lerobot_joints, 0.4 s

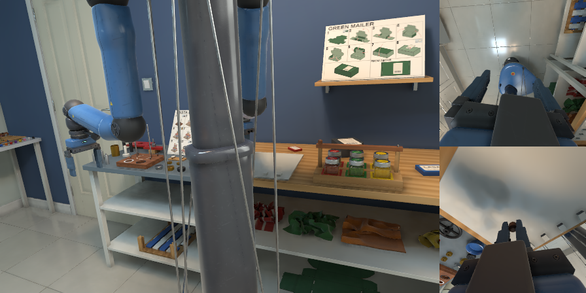R joints 17 7 85 1 -92 60, 466 -335 893, 1 1 -100, -98 -22 -1, 17. L joints 31 -7 111 0 -104 0, 345 375 946, 0 0 -100, 52 -86 0, 94. Torso joints 830. Base. Camera -855 252 1284, 91 -32 -26, -34 -94 -7
{"right_j1.pos": 17.5, "right_j2.pos": 7.4, "right_j3.pos": 85.2, "right_j4.pos": 0.6, "right_j5.pos": -92.0, "right_j6.pos": 59.9, "right_grip.pos": 18, "left_j1.pos": 31.1, "left_j2.pos": -7.1, "left_j3.pos": 110.8, "left_j4.pos": 0.1, "left_j5.pos": -103.7, "left_j6.pos": -0.1, "left_grip.pos": 100, "t1.pos": 830.1, "forward.pos": 0.0, "left.pos": 0.0, "turn_left.pos": 0.0}

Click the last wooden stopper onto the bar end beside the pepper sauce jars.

{"right_j1.pos": 30.0, "right_j2.pos": 0.5, "right_j3.pos": 100.4, "right_j4.pos": 0.0, "right_j5.pos": -100.8, "right_j6.pos": 49.2, "right_grip.pos": 12, "left_j1.pos": 31.1, "left_j2.pos": -7.1, "left_j3.pos": 110.8, "left_j4.pos": 0.0, "left_j5.pos": -103.7, "left_j6.pos": 0.0, "left_grip.pos": 100, "t1.pos": 830.1, "forward.pos": 0.1, "left.pos": 0.0, "turn_left.pos": 0.0}
